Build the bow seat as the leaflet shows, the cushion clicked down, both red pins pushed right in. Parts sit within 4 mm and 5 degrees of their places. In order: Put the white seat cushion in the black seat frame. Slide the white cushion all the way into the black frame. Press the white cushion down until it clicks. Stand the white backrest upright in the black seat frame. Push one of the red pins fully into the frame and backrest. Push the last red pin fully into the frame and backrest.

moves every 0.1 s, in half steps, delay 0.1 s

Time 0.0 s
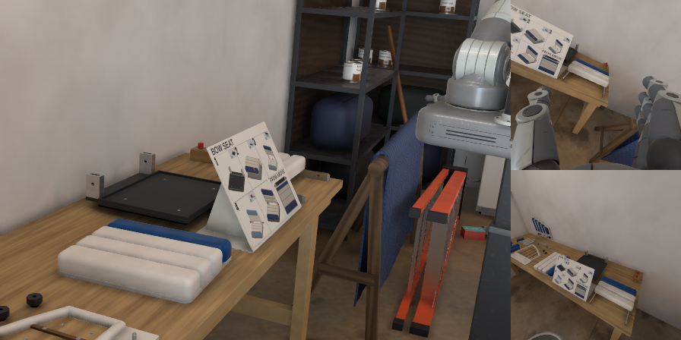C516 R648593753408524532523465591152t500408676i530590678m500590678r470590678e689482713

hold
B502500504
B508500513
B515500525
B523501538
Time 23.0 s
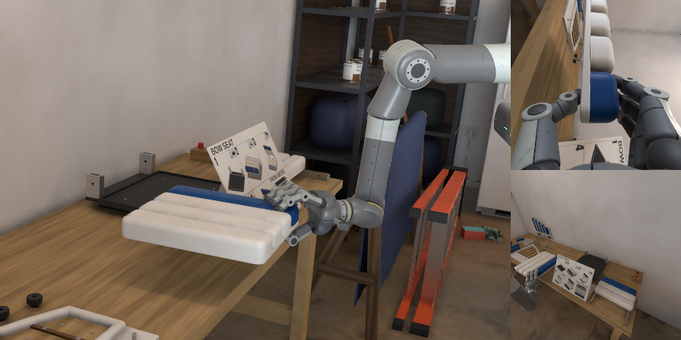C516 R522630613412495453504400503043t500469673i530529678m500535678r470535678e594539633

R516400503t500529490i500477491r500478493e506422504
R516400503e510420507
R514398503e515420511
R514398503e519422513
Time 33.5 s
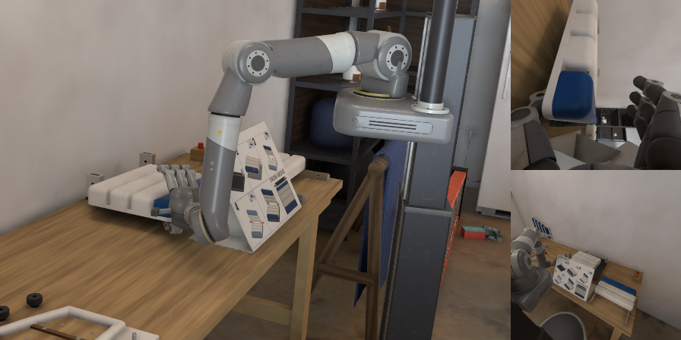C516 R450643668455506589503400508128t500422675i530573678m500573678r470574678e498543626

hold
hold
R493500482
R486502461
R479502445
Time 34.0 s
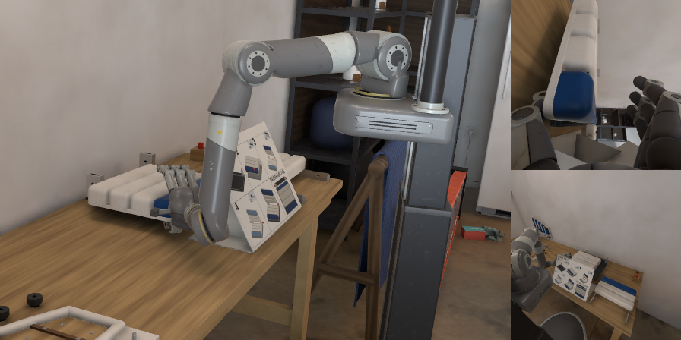C516 R449643666455506589503400508126t500424676i530573678m500573678r470574678e499545625

R477502439
R475502439
R473502441498500500500t500503500i500495500m500495500r500496500
R466496462490500495500t500510500i500487500m500488500r500488500e493494512
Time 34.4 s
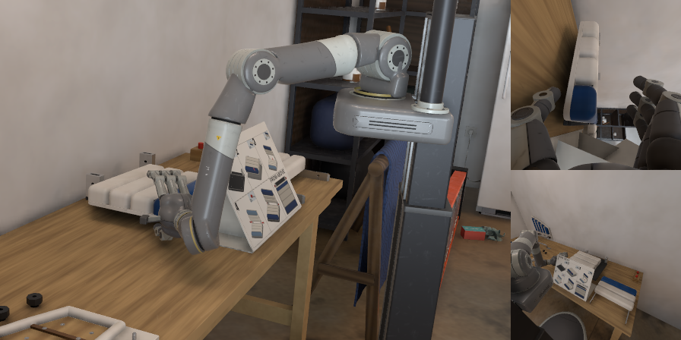C516 R444644653455506589503400508126t500424676i530573678m500573678r470573678e502550620

R459490486481500487500t500510500
R455484513473502481500t500509500i500494500m500494500r500495500
R457486526471502480500t500502500
R452484537471502480500t500505501i500494500m500494500r500495500
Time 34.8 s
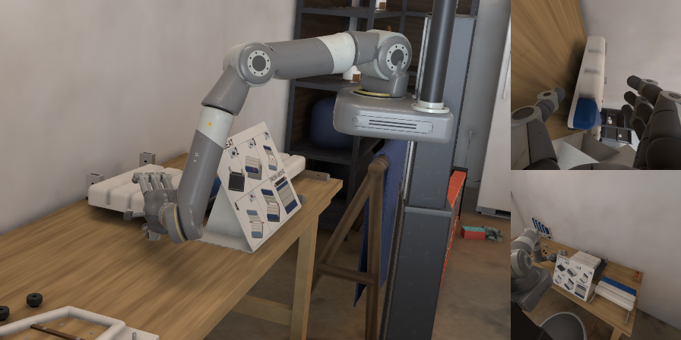C516 R435642651458524588493403523105t500434676i530562678m500562678r470563678e495539631

R446484543469502480500t500499500i500499500m500498500r500497500
R439484550471502482500t500502500i500499500r500499500
R437486552475502483500t500515500i500494501m500494501r500493500
R448490545483502487500t500503500i500501501m500501501r500501500e486486573
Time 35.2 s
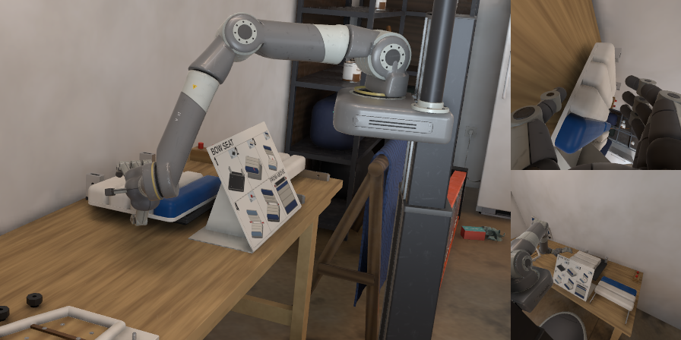C516 R423639660465547581480412542101t500435676i530559678m500559678r470560678e490528650

R466494538490502493500i500502500m500502500r500501500
R488498535494500496500
R508500536
R516498535
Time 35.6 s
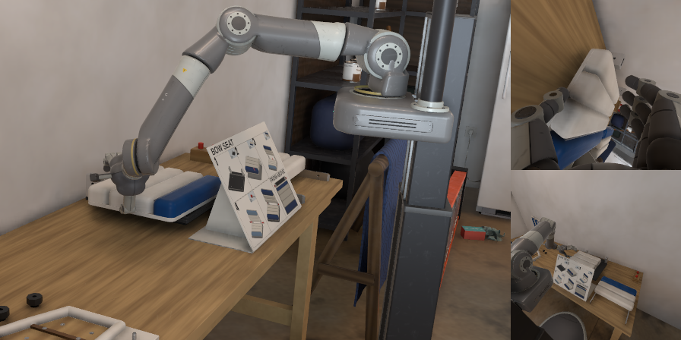C516 R418639669469555578475416549099t500438676i530560678m500560678r470560678e488526659

R516498535
R516500539
R514500539
R514500539
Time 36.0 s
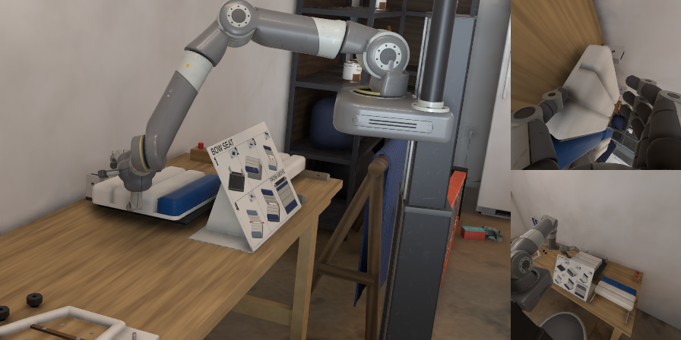C516 R421638676468555577475417549101t500436676i530560678m500560678r470560678e489522664

R516498537t500501499
R516498537t500502499
R516498537
R514500535e501492524
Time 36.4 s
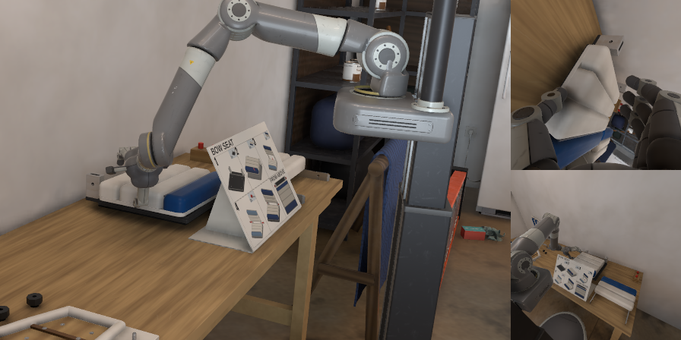C516 R424638684468555577476417549101t500436675i530560678m500560678r470560678e489519668

R514500533
R507500522
R502498508t500502501
hold
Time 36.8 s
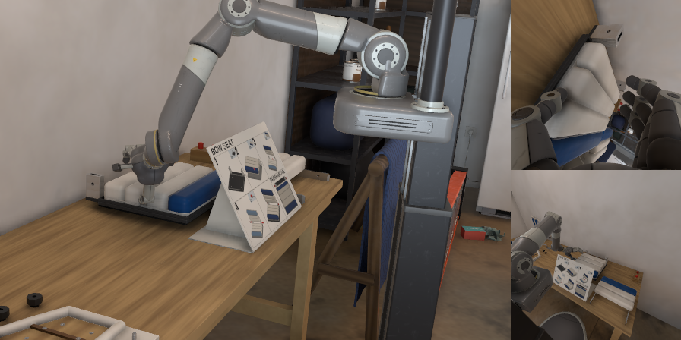C516 R426638689468555577476417550101t500436675i530560678m500560678r470560678e489517671

hold
R495488490t500504501
R491470476
R491440476t500504501
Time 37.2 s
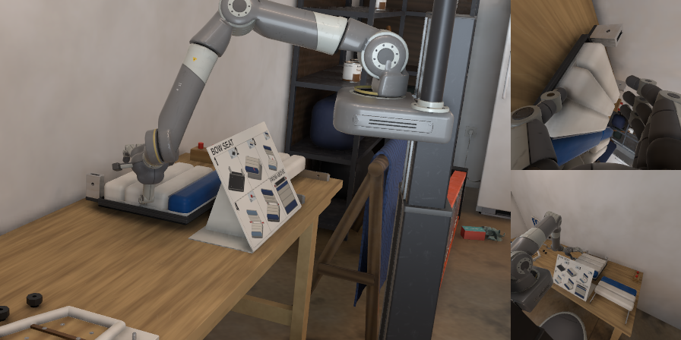C516 R426636688468555577476417549100t500437676i530560678m500560678r470560678e490516670

R498418494498500498500t500501500e519434513
R512418531491496490500t500499500e529416556
R524430565483492483500e541410592
R527446585479488479500e552414611
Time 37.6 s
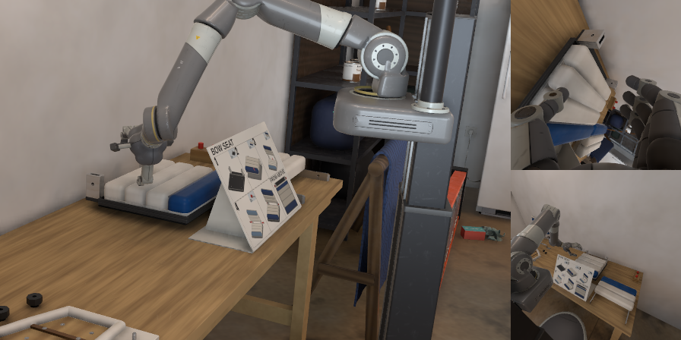C516 R427620690469560574470420552099t500439676i530560678m500560678r470560678e496498681

R527460591477484479500e561428617
R525480593475480481500e567446616
R523496593475478483500e566464610
R519514593477474487500e562484607
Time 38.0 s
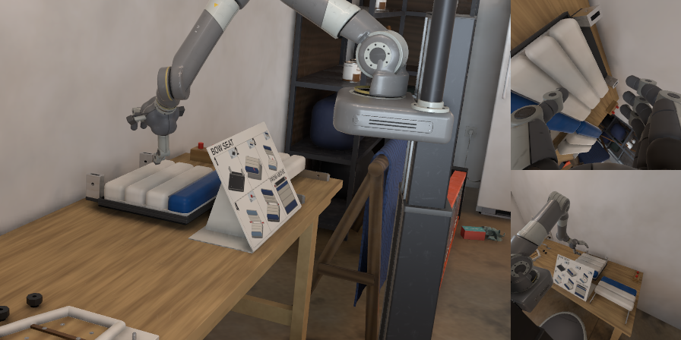C516 R432614709471576558452435559099t500438676i530560678m500560678r470560678e510486705

R513530591479472491500e558502603
R513546583482474495500e549520593
R508554570486478499500e536532578
R504556542490486501500
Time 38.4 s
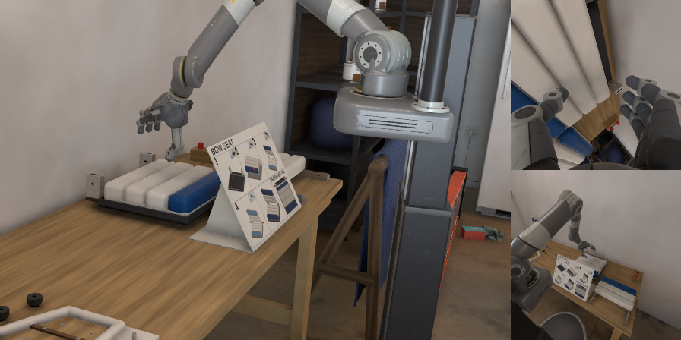C516 R435621728466585541437447557099t500438676i530560678m500560678r470560678e520489725

R503554518496494500500
R500546504
R498536500
R500530502
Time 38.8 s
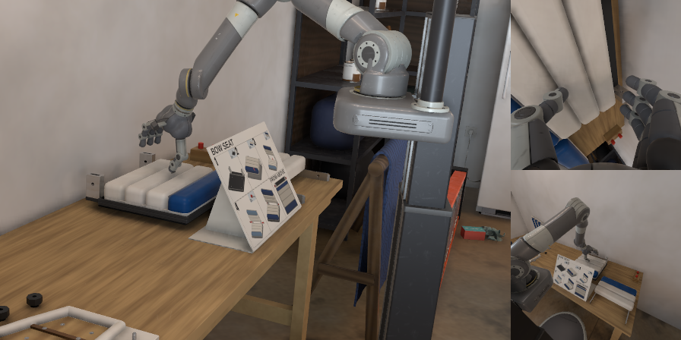C516 R435632731465586537434449555099t500438676i530560678m500560678r470560678e518496728

R502530502e495526510
R500530502
R498538504500500502500t500498500
R496536506t500495500
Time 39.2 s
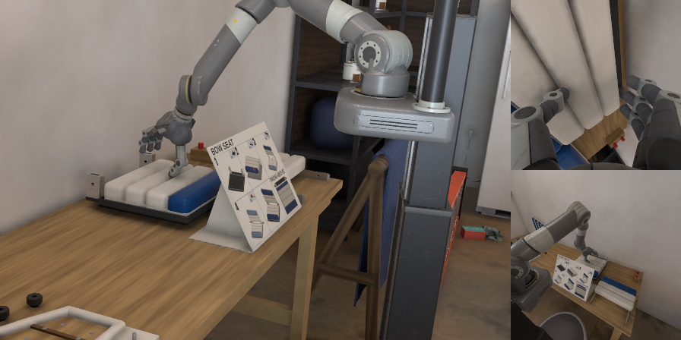C516 R436635731465587536433451555095t500442675i530560678m500560678r470560678e517499729

Rt500492501
R495530510t500490501
Rt500488501
Rt500487501
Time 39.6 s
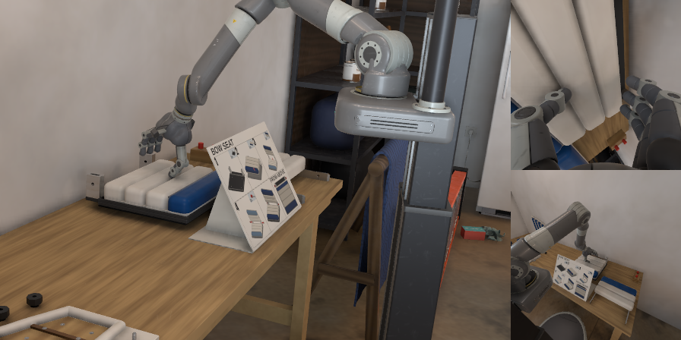C516 R436636731467588534432453556093t500444675i530560678m500560678r470560678e517499729

R494510508t500486501
R494486506t500485501
R498458502t500486500e514472497
R502432496t500488499i500502500m500502500r500503500e524452493
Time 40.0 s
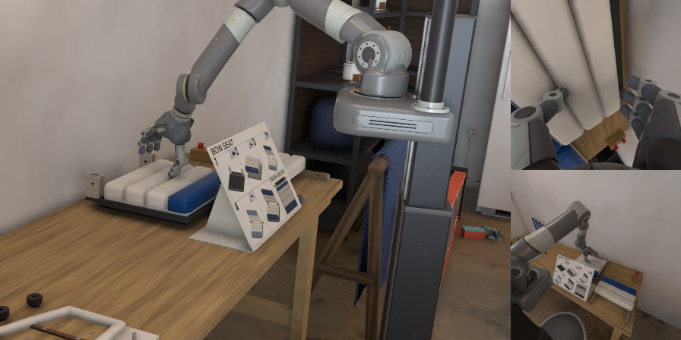C516 R435634732466587535433451556102t500435676i530560678m500560678r470560678e519496728

R510424503502500506500t500490499i500511500m500511500r500511500e534442494
R521432511500498504500t500486500i500519500m500519500r500519500e546442501
R544454534496492506500t500483500i500522500m500521500r500521500
R567478554492488508500t500488501i500516500m500516500r500516500
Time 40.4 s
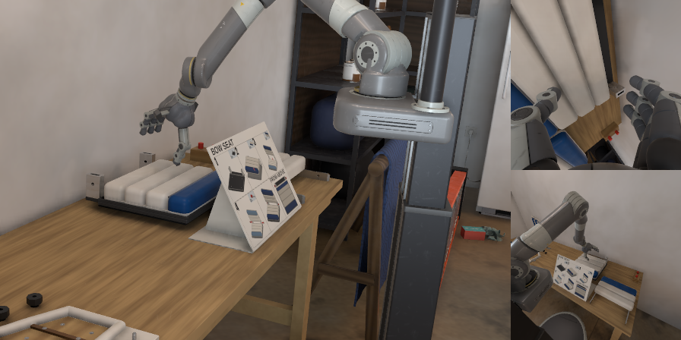C516 R439619733462586535434448554132t500419676i530575679m500575678r470575679e529484729

R582496567490486507500t500494501i500510500m500509500r500510500
R580504572490484503500t500495500i500506500m500507500r500506500e591488553
R576510572490482499500m500504500e580492542
R572514572490482495500e557488521
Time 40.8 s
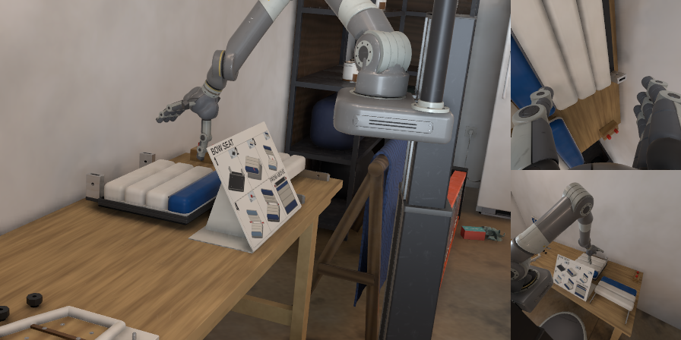C516 R455618747456586525430449550152t500409676i530590678m500590678r470590678e548480739

R557514557492488494500e526484501
R536510538494492494500e499484486
R526508527496494494500e483484477
R524508527498496494500e474484471
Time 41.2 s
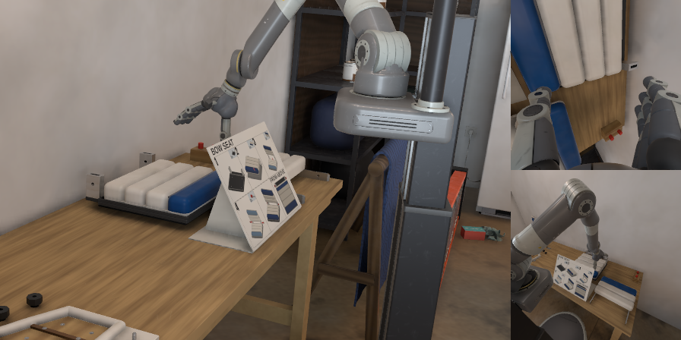C516 R467620758457589516423455546152t500407676i530591678m500591678r470590678e550476738

R526510527498496494500e456482458
R528510526498494494500
R528506530498494494500e435488442
R532508532497494490500e452500461
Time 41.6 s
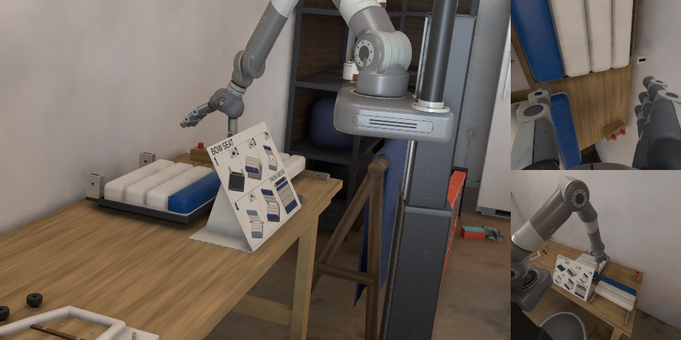C516 R472622764460591513420458543152t500407676i530591678m500591678r470590678e539473727

R538510536497494490500e465508478
R542514540495494488500e467514486
R555518549495492484500e463522492
R568522560495492478500e462530498
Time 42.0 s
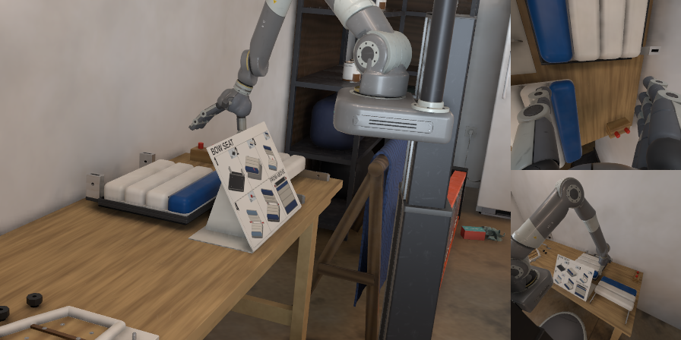C516 R481625772467594508415467541152t500407676i530591678m500591678r470590678e532476724

R574522566495494476500e464538504
R578522564495494474500
R580518562496496472500
R579516558498498472500
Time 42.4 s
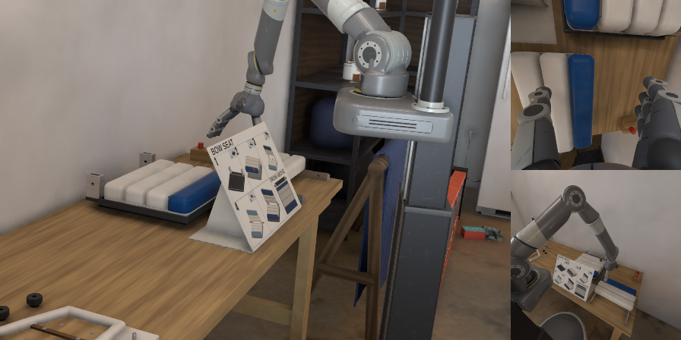C516 R498629786484599502408484537152t500407676i530591678m500591678r470590678e525485726

R579514554498500472500
R575512548501502474500
R562508539501502478500
R544506526501502484500
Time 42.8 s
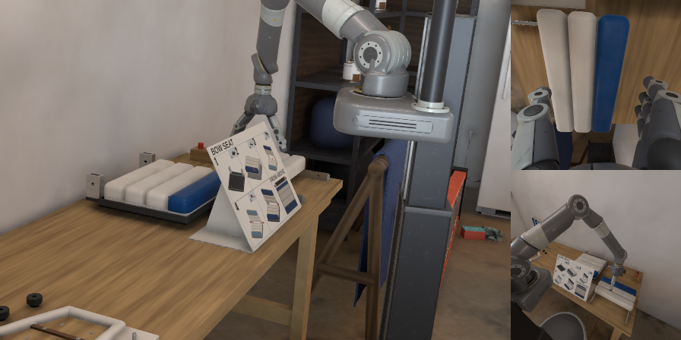C516 R515632798504600501407503537152t500407676i530591678m500591678r470590678e521493728

R523502513
R506502502500500496500
hold
hold
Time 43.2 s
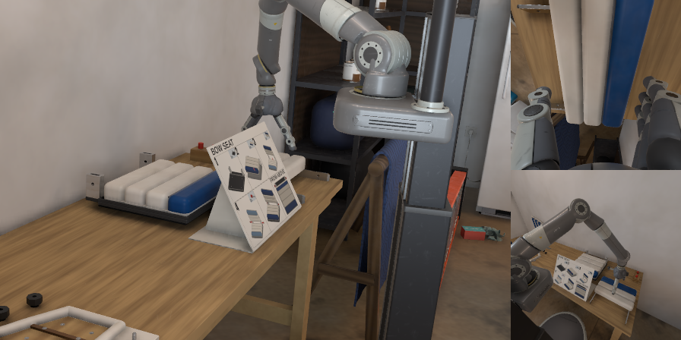C516 R520633800509600501408508538152t500407676i530591678m500591678r470590678e520495729

hold
hold
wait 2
R500502500i500501500r500501500
Rt500494497i500506497m500506497r500507497
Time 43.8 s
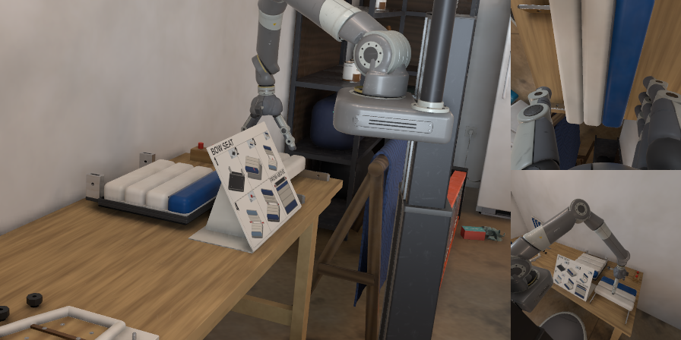C516 R520633800509600501408508538152t500407676i530591678m500591678r470591678e520495729

R500500500t500485490i500516491m500516491r500516491
Rt500477483i500523485m500523485r500523485
Rt500477482i500521485m500522485r500521485
Rt500485487
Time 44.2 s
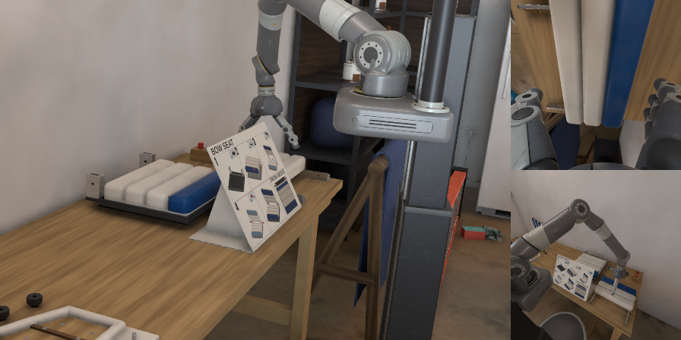C516 R520633800509600501408508538152t500388663i530612665m500612665r470612665e520495729

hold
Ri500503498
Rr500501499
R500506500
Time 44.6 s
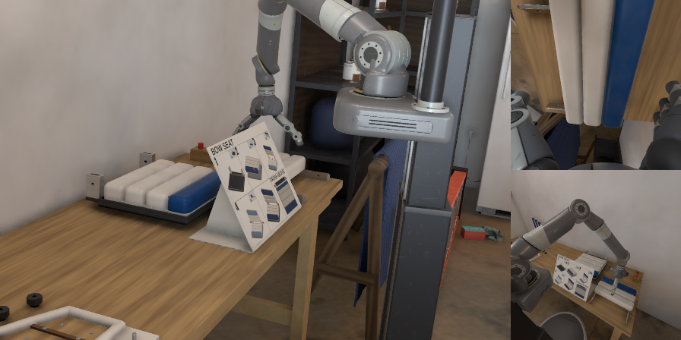C516 R520633800509600501408508538152t500381656i530619660m500618660r470618660e520495729

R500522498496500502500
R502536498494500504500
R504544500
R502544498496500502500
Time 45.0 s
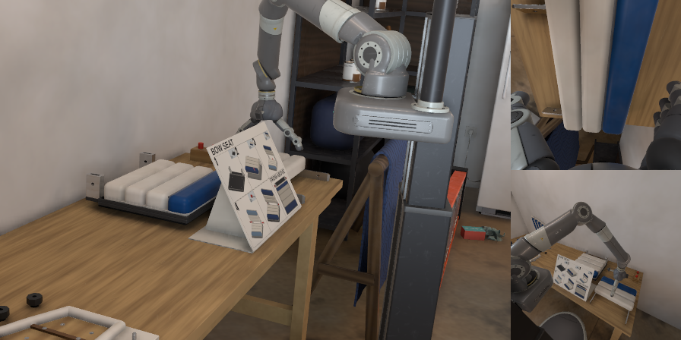C516 R520640800508600498408508538152t500381656i530619660m500618660r470618660e521500733

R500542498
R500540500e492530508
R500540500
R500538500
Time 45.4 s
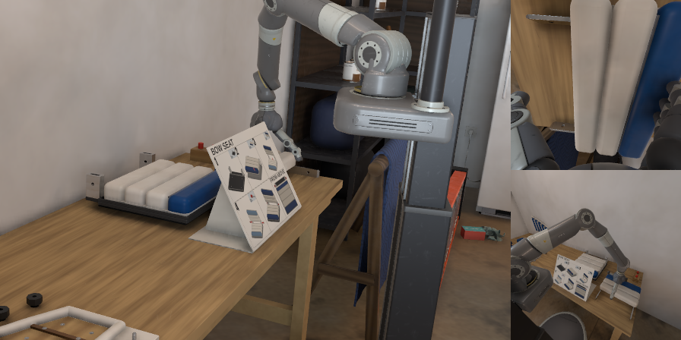C516 R520648800506600498408507538152t500381656i530620659m500620659r470619660e520506736

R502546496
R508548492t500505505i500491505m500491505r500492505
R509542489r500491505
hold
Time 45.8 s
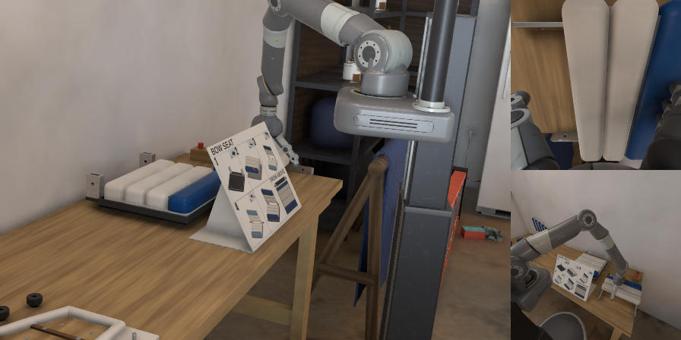C516 R518651802498600502407497538152t500383659i530620659m500620659r470620659e524505739

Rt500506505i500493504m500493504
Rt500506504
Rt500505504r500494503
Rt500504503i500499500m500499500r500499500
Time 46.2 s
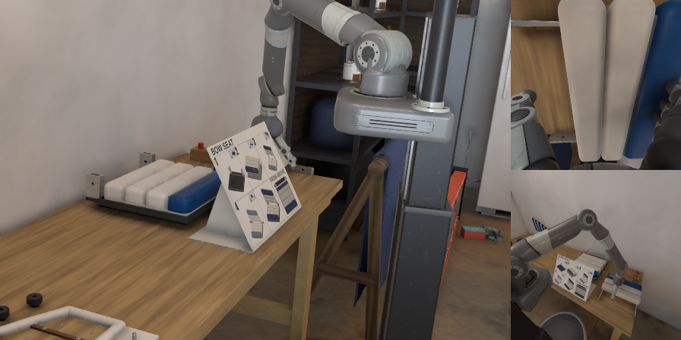C516 R517651802497600503407496538152t500389663i530619660m500619660r470618660e525504739

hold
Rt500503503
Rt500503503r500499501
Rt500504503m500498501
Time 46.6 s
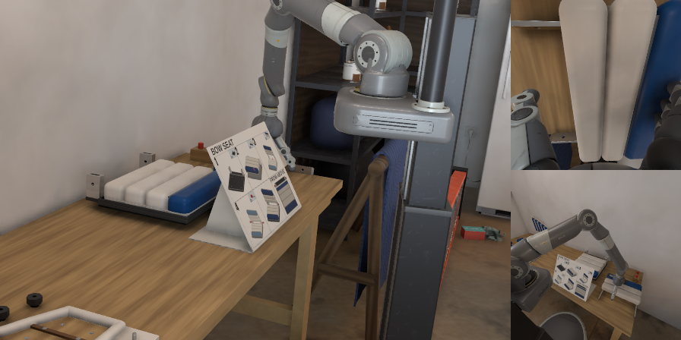C516 R518651802497600502407497538152t500392666i530620659m500620659r470620659e525505739

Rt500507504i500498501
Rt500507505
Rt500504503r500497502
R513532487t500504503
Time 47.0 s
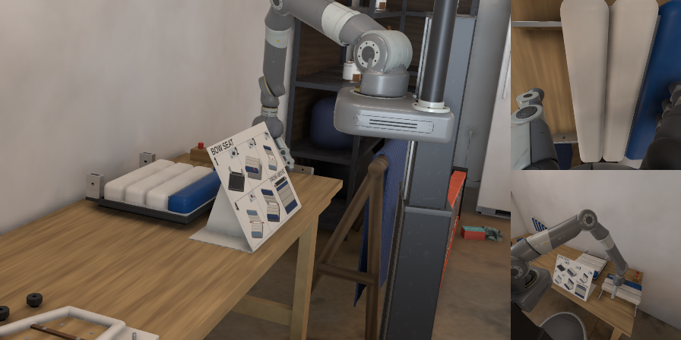C516 R518651801498600502407497538152t500398671i530622658m500622658r470622658e525505739

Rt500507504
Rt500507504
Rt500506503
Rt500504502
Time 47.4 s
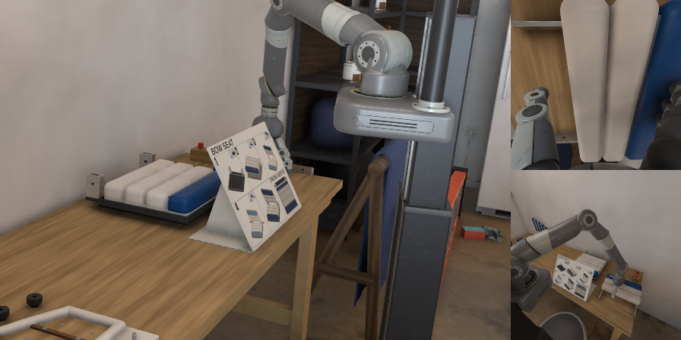C516 R518651801497600502407497538152t500405675i530622658m500622658r470622658e525505739

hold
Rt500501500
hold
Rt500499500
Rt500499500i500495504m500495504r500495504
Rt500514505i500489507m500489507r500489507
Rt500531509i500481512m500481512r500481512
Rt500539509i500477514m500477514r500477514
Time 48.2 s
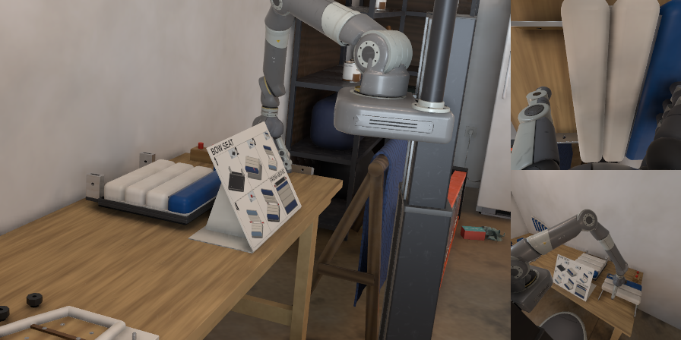C516 R518651801497600502407497538152t500413678i530621658m500621658r470621658e525505739

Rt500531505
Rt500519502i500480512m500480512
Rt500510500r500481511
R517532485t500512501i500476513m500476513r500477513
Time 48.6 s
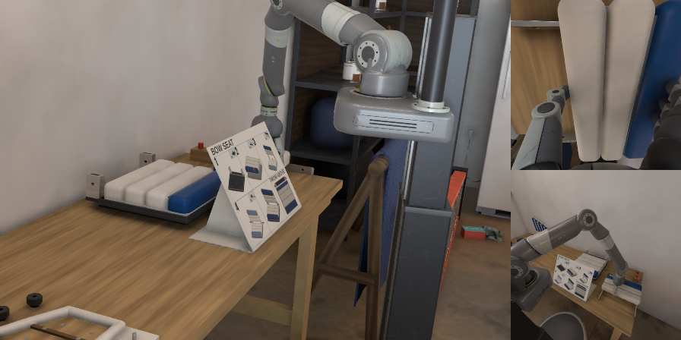C516 R517651802497600503407496538152t500443685i530618660m500618660r470618661e525504739

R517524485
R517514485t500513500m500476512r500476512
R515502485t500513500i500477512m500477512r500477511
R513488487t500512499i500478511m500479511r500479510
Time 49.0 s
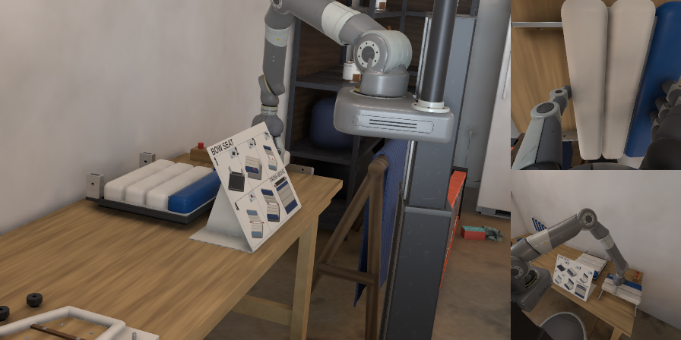C516 R518649801498600502407498538139t500447685i530611665m500610665r470609665e524503738

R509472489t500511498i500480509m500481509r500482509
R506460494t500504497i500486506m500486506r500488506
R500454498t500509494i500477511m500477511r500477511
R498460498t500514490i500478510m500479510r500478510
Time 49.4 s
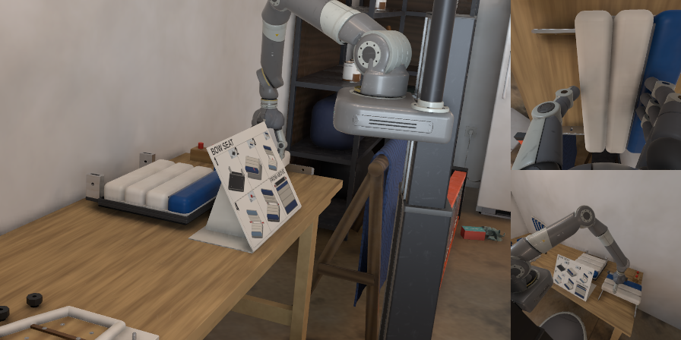C516 R520642800505600498408505538107t500458683i530589675m500588675r470589675e522499734

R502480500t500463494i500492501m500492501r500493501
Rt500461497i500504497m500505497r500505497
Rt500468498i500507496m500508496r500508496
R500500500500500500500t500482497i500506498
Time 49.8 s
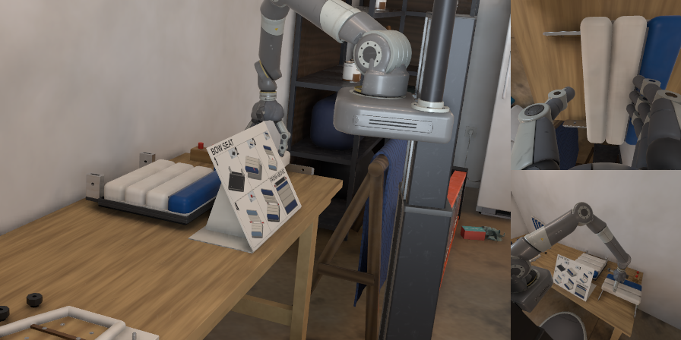C516 R520638800507600497408507538121t500434679i530577679m500578680r470578680e521498733

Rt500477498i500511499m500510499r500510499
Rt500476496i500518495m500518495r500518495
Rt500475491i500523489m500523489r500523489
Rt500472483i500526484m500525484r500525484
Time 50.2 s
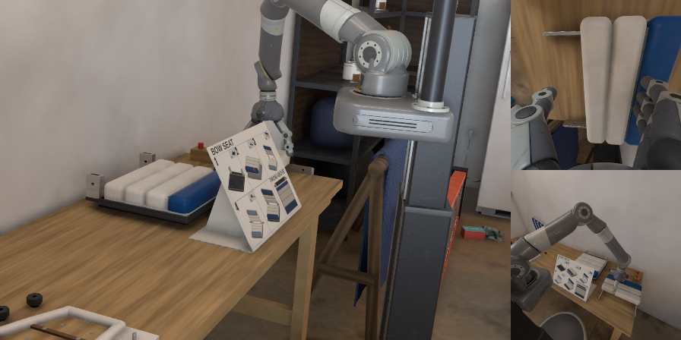C516 R520638800507600497408507538152t500409675i530593676m500593676r470593676e521498733

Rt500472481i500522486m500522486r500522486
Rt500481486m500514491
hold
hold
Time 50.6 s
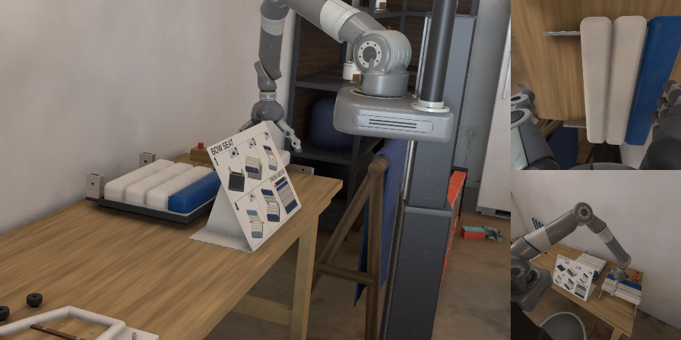C516 R520638800507600497408507538152t500382658i530617661m500618661r470618661e521498733

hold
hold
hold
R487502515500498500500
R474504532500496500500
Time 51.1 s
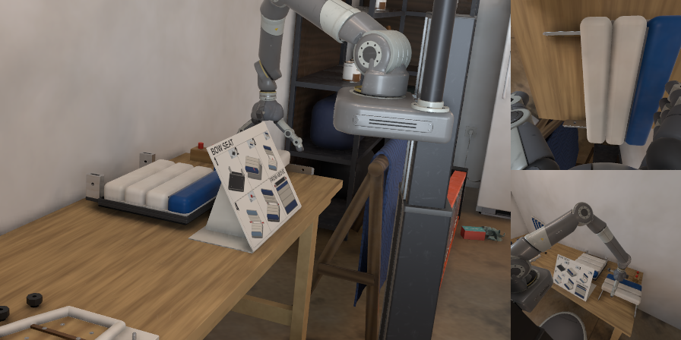C516 R520638800507600497408507538152t500380656i530617661m500618660r470619660e521499733

R461508548500496500500
R455508557500496500500
R461506550500494500500
R470504536
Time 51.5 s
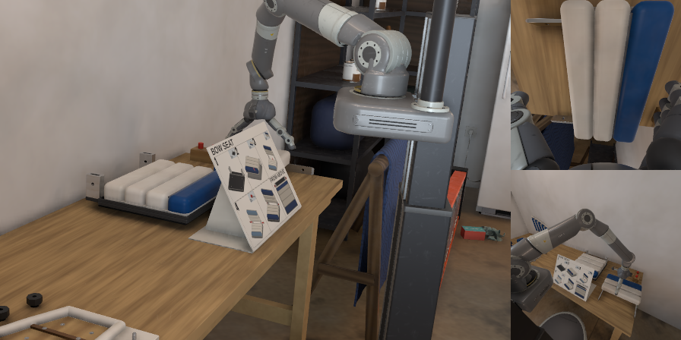C516 R511639811507600497406508534152t500380656i530617661m500618660r470619660e520509738

R483502519502498500500
hold
hold
hold
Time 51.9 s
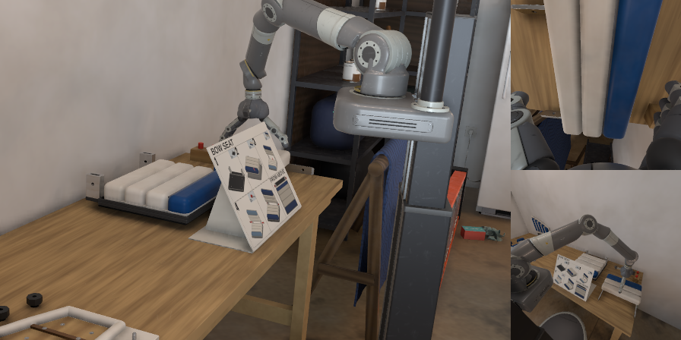C516 R508640814508600497406508533152t500380656i530617661m500618660r470619660e520512738

R498522500500500502500
R498542502
R500550502
R500548500
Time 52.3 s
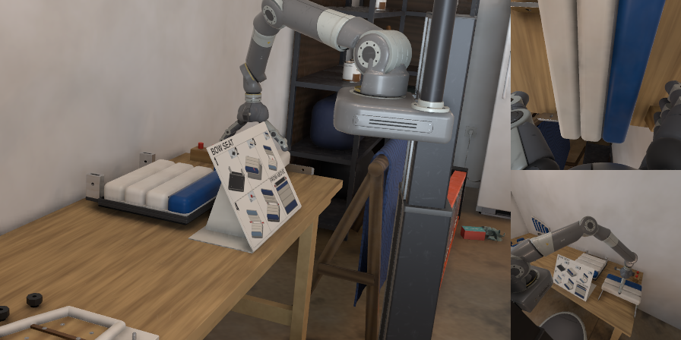C516 R508646815507600497406508533152t500380656i530617661m500618660r470619660e521517740

R500546498
R500542500
R500526500
hold
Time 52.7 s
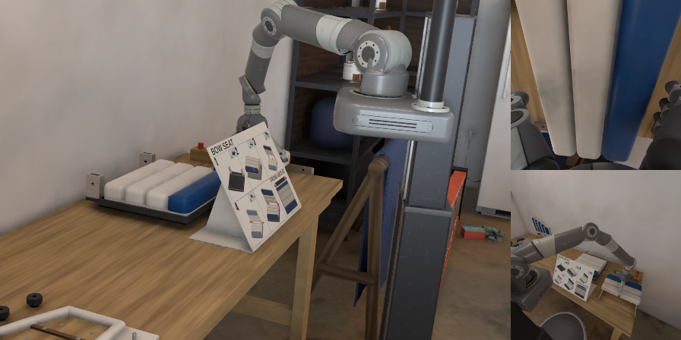C516 R508655814507600497406508533152t500380656i530617661m500618660r470619660e521524742

hold
Rt500505505i500495503m500495503r500495503
Rt500506505i500494503m500494503r500494503
Rt500507506i500494503
